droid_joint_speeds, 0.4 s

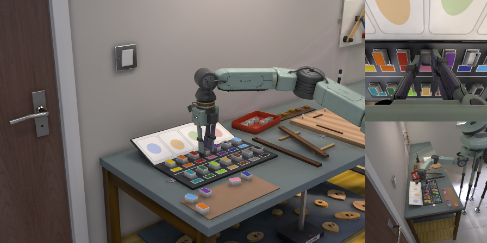R joints 5 103 -90 74 -77 93 65, 737 331 29, 0 0 -100, 8 -100 0, 23. Torso joints 557. Base. Camera -503 1250 685, 78 -52 -34, -56 -83 -1

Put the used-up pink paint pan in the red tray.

[0.00, 0.00, 0.00, -0.01, 0.00, 0.01, 0.00, 0.91, 0.000, 0.000, 0.000, 0.000]
